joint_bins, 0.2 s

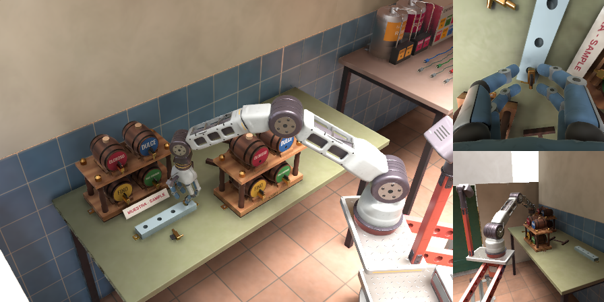R joints 12 54 66 0 60 25, 996 -147 85, 0 0 -100, 80 -59 1, 27, tips 19 -22 147, 18 22 146, -18 21 146, -18 -22 146. Torso joints 366. Base. Camera 925 1134 1329, -5 -78 -63, -100 6 0

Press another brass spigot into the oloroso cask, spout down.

128 128 128 128 128 128 56 128 128 128 128 128 128 128 128 128 128 128 128 128 128 128 128
